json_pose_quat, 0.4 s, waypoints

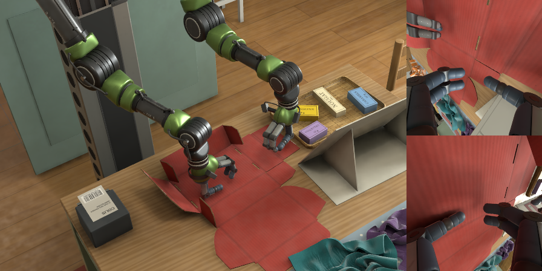R 565 54 18, 9 59 -80, -12 81 58, 29, tips 0 -24 130, 12 23 130, -12 23 131. L 590 222 66, 22 -54 -81, -17 80 -58, 30, tips 0 24 130, 12 -23 131, -12 -23 131. Base. Camera 1532 -592 1293, -63 38 -68, 57 82 -7
{"right": {"position": [0.565, 0.054, 0.018], "rotation": [0.060, -0.042, 0.948, 0.309], "gripper": 0.029, "thumb": [0.000, -0.024, 0.130], "index": [0.012, 0.023, 0.130], "middle": [-0.012, 0.023, 0.131]}, "left": {"position": [0.590, 0.222, 0.066], "rotation": [0.081, -0.117, 0.945, -0.296], "gripper": 0.030, "thumb": [0.000, 0.024, 0.130], "index": [0.012, -0.023, 0.131], "middle": [-0.012, -0.023, 0.131]}, "base": [0.000, 0.000, 0.000]}

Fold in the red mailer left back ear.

{"right": {"position": [0.564, 0.053, 0.007], "rotation": [0.058, -0.043, 0.945, 0.318], "gripper": 0.050, "thumb": [0.000, -0.045, 0.136], "index": [0.012, 0.022, 0.130], "middle": [-0.012, 0.022, 0.130]}, "left": {"position": [0.607, 0.236, 0.056], "rotation": [0.086, -0.143, 0.946, -0.279]}}
